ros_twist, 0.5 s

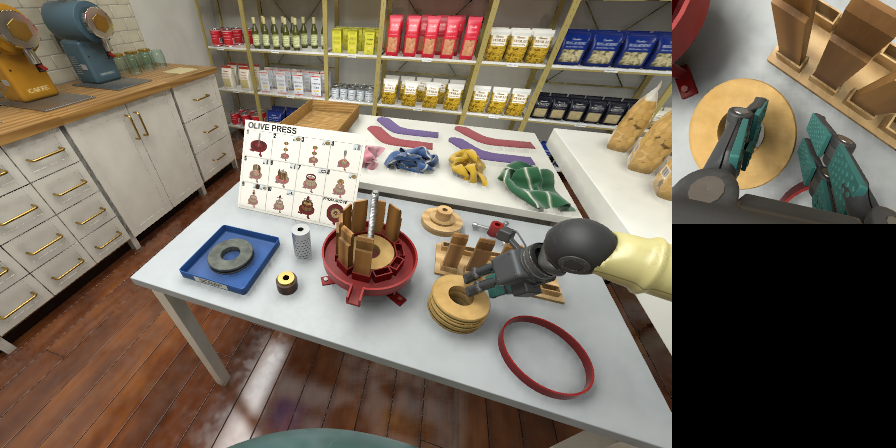R 583 -241 841, 34 25 -91, 23 -96 -17, 46. Head 11 40. Camera 134 15 1353, 75 14 -64, 19 -98 0

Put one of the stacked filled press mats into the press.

twist: {linear: {x: -0.001, y: 0.001, z: -0.013}, angular: {x: 0.00, y: 0.00, z: 0.02}}
gripper: {position: 0.006}
head: {pan: 0.00, tilt: 0.00}
